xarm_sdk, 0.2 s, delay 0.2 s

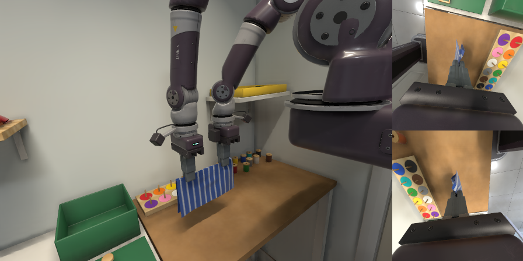R 352 157 995, 1 1 -100, -100 0 -1, 2. L 348 292 994, 0 0 -100, 100 -1 0, 3. Base. Camera -58 519 1246, 81 -52 -25, -55 -83 -7
right.set_servo_cartesian([352.0, 157.2, 995.3, -179.5, 0.3, -90.0])
right.set_gripper_position(22)
left.set_servo_cartesian([348.3, 291.9, 994.1, 179.8, 0.0, 89.7])
left.set_gripper_position(27)
base.move(0.0, 0.0, 0.0)

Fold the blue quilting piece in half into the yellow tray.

right.set_servo_cartesian([351.1, 132.5, 1035.1, -179.3, 0.0, -89.5])
right.set_gripper_position(38)
left.set_servo_cartesian([346.6, 266.8, 1033.6, 180.3, 0.1, 90.2])
left.set_gripper_position(41)
